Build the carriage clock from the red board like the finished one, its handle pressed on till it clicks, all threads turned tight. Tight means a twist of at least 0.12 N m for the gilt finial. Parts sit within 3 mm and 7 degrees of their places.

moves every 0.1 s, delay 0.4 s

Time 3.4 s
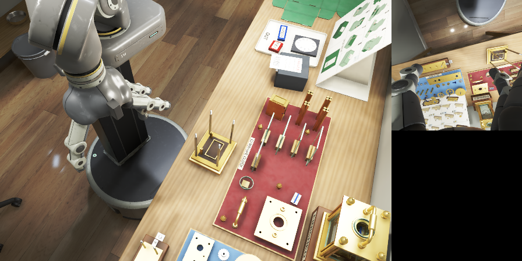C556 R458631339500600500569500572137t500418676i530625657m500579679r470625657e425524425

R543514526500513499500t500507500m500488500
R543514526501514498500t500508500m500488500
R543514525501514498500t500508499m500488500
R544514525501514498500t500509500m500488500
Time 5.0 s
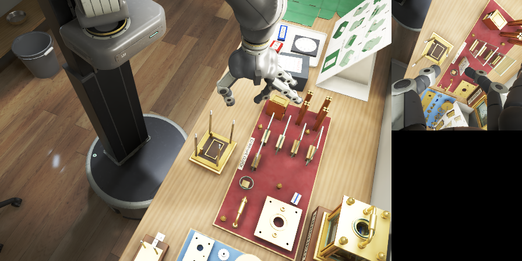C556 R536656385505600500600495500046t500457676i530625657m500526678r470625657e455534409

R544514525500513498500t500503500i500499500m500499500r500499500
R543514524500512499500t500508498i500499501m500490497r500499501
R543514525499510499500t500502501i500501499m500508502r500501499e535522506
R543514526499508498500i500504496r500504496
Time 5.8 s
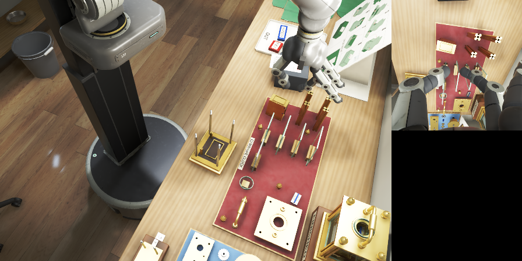C556 R575669408507600497592493462021t500475675i530623659m500518677r470623659e487551412

R505507502
hold
hold
hold
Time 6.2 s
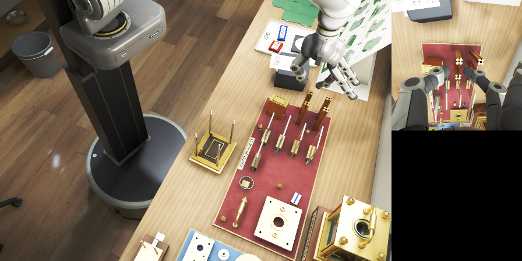C556 R589676416507600497590492458026t500474676i530622659m500524678r470622659e497560415

R500501499
R501503497
R502507497
R502510497
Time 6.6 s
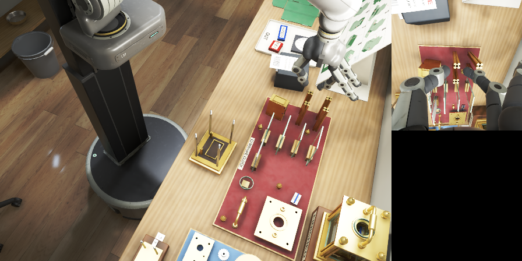C556 R589677416508600497590492458026t500474676i530622659m500524678r470622659e498560415

R501515498
R500518500
R500517501
R500513500
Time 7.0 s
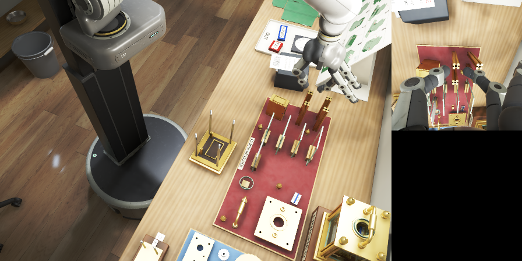C556 R590680415508600497590492458027t500474676i530622659m500524678r470622659e499562414

R500508500
R500504500
hold
hold
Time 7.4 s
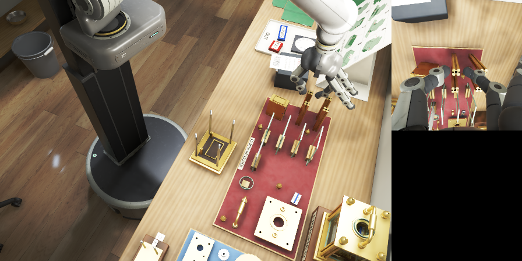C556 R590687415508600497590492458027t500474676i530622659m500524678r470622659e501565414

Rt500504500i500503498m500497500r500503497
Rt500505500m500496500
Rm500496500
Rt500505500m500496500r500503497
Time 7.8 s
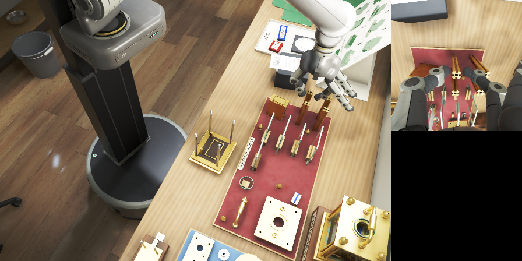C556 R590688415508600497590492458027t500474676i530622659m500524678r470622659e502566414

Rt500505500m500496500
Rt500505500m500496500
Rt500500499m500496500
Rt500508497i500497502m500488496r500502498
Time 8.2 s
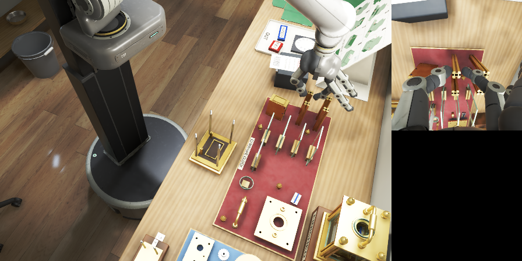C556 R590688415508600497590492458018t500478676i530624657m500520678r470621660e501566414

Rt500516493i500493506m500476489r500499501
Rt500524489i500493506m500467482r500495504
R500499500i500492506r500493506
R500496500t500523489i500492506m500467482r500492506
R500493500i500492506r500493505
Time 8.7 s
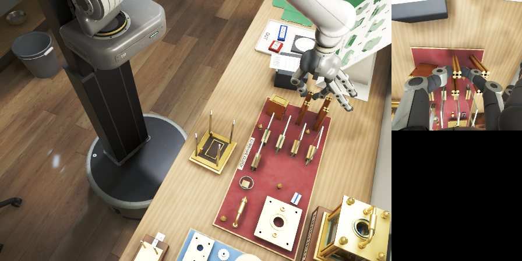C556 R590688415508600497590492458012t500481676i530622659m500516678r470620661e501566414

R499489500t500522490i500492505r500495503
R499486500i500492505
R500485500i500492505r500501499
R500486500i500492505
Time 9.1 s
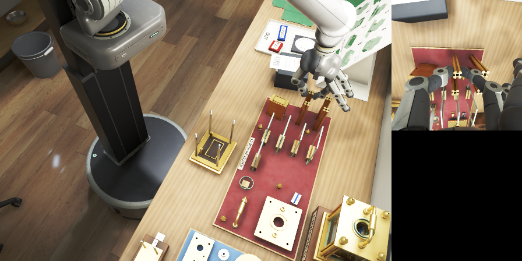C556 R590687415508600497590492458010t500482675i530613666m500516677r470610669e501565414

R500491500i500492504
R500495500
Ri500495502
hold
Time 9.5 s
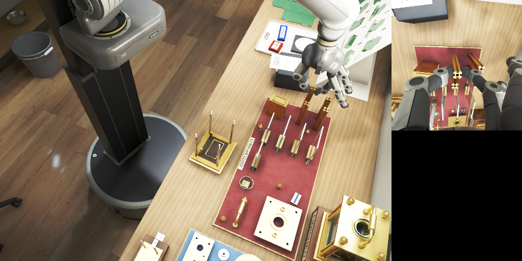C556 R590681415508600497590491458010t500482675i530603672m500516677r470603673e499562414

hold
R498488500500499500500
R494476499500497500500
R484466498500491500500
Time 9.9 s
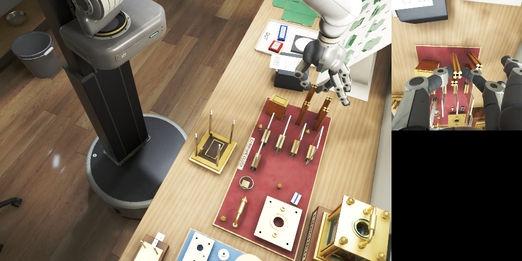C556 R590680415508600497590492458010t500482675i530596675m500516677r470603673e499562415

R471465498500484500500e469472493
R460470497500476500500e461470489
R453478495500470500500
R450484492500468501500
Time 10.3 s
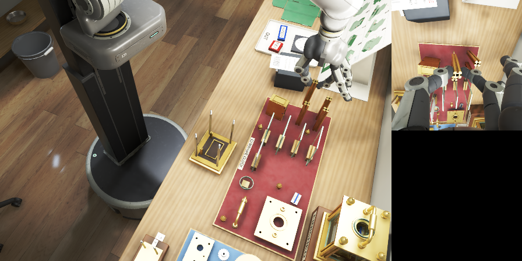C556 R587671414508600497593491464010t500482675i530596676m500516677r470603673e494556415

R449486489500467501500
R450487484501467501500
R452487479501467501500
R455487474500467501500
